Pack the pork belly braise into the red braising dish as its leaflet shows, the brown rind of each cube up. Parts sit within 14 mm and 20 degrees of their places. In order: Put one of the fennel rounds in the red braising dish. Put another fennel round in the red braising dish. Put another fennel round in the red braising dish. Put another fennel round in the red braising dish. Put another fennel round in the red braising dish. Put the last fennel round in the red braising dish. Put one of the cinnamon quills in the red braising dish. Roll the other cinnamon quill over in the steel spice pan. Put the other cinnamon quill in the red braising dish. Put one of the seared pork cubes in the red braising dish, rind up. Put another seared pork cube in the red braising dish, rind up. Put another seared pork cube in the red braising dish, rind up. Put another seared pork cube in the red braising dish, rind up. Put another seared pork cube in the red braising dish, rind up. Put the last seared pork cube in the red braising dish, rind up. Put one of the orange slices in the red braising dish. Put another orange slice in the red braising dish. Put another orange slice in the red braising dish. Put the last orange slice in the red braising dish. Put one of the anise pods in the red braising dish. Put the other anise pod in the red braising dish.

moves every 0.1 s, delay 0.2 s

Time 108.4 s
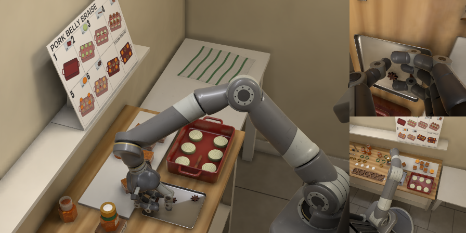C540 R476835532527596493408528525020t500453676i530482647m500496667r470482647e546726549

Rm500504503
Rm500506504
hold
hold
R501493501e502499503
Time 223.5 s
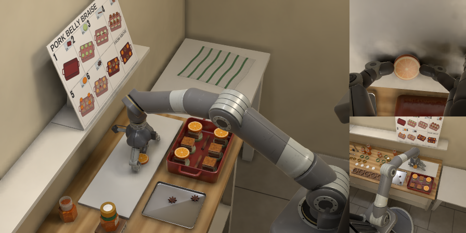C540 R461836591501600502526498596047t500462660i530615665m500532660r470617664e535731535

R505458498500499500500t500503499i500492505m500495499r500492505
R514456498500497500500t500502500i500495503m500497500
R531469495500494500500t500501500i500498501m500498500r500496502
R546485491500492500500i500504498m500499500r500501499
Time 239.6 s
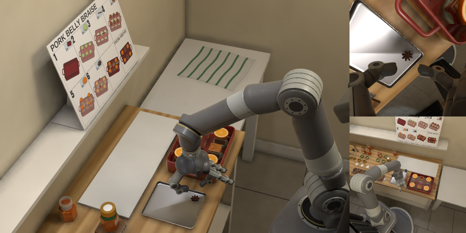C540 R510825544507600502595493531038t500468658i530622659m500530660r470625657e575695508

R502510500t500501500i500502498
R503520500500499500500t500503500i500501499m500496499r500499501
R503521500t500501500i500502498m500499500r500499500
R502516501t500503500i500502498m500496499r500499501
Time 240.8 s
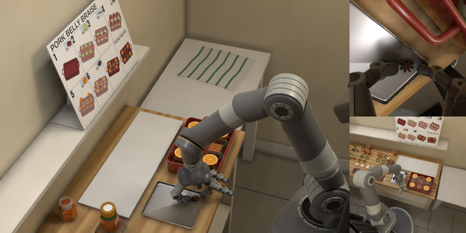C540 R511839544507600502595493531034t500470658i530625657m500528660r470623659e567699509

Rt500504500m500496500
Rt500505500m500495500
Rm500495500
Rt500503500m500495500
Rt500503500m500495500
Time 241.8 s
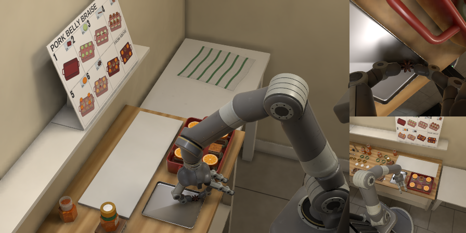C540 R511839544506600502595493531023t500475658i530624657m500521661r470625657e567699509

Ri500492506r500492506
Ri500492506r500492506
Ri500492505r500492506
R500500500t500503499i500492505m500496499r500493505
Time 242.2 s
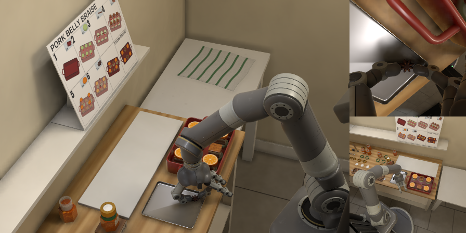C540 R511839544506600502595493531022t500475657i530616664m500520659r470617664e567699509

R500495500i500492505r500495503
R500488500i500492505r500499501
R500477500i500496502m500497499
R501467502t500502500i500501499r500502498
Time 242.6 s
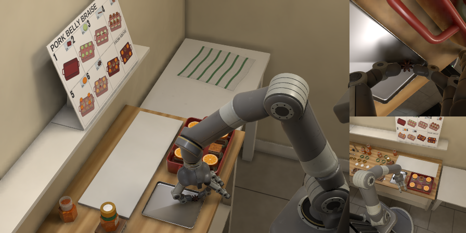C540 R511838544507600502595493531021t500475657i530606670m500520660r470607670e568699509

R503457506i500505497r500506495
R505454513500502499500i500506496r500507495
R511467529500505499500
R517485545500507499500t500503499i500501499m500496499r500506495
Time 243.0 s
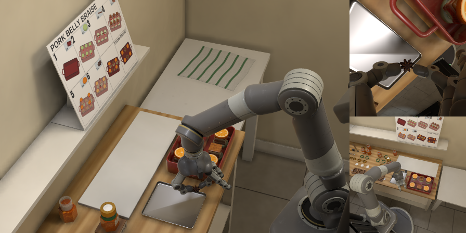C540 R512824545506600502595494531021t500475658i530604671m500520660r470607671e578694509

R520496554499508499500i500499501r500502499
R521500555500508499500i500497502r500499500
R521501554501508499500t500502499i500499501m500497499r500496502
R520501553500508499500i500501499r500497502
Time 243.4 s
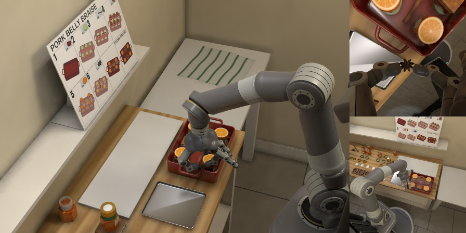C540 R519815562507600501597493522021t500476658i530607669m500520660r470614666e582693513

R519504551500508499500i500503498r500497502
R518508546501507500500i500503498
R514509535501504500500
R509508523501502500500
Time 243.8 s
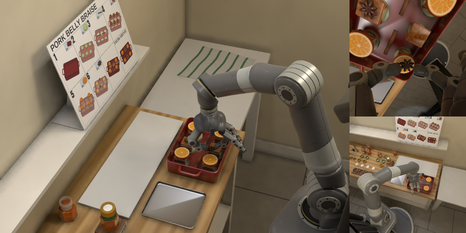C540 R528816585508600500599492510021t500476658i530607669m500520660r470611668e575696520

R504505511
hold
hold
hold
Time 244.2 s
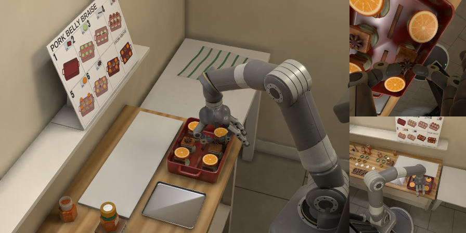C540 R532819596508600500600492505021t500476658i530609668m500520660r470610668e571699525

R500506500500501499500
R500511500
R500513500501501500500
R500510499
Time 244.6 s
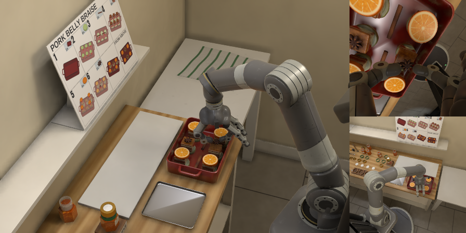C540 R532820596509600500599491505021t500476658i530609668m500520660r470610668e570699525

R500505499
R500502500
hold
hold
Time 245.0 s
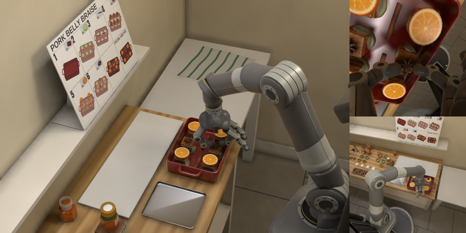C540 R532824596509600501600491504021t500476658i530609668m500520660r470610668e568700525

Ri500501500r500501500
Rt500501500m500499500r500501500
Rt500499500i500499500m500501500r500499500
Rt500497500m500502500r500499500
Rt500496500i500499500m500504500r500499500
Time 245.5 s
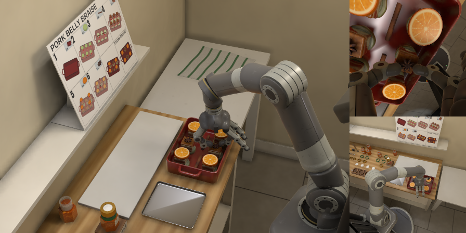C540 R532824596509600501600491504021t500476658i530610668m500520660r470611668e568700525

Rt500492500i500506496m500509500r500506496
Rt500494500i500511493r500510493
Ri500513491r500512491
Rr500509493
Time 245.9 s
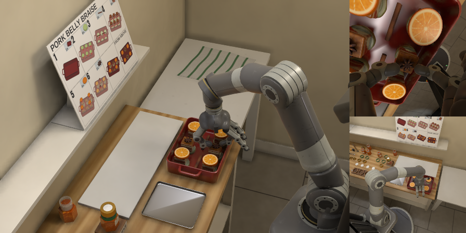C540 R532824596509600501600491504029t500472658i530609668m500524661r470610668e568700525

Ri500506495r500506495
hold
Ri500503498r500502498
hold
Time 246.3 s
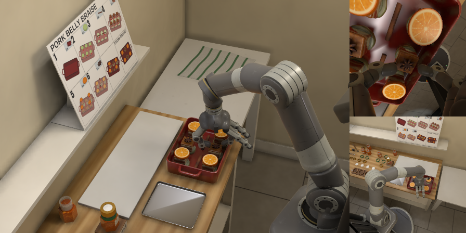C540 R532824596509600501600491504038t500468658i530622659m500530661r470623659e568700525

hold
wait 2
R500489500t500494502m500508504
R500477499t500491510m500516516
R499464494499500501500t500477518m500518515
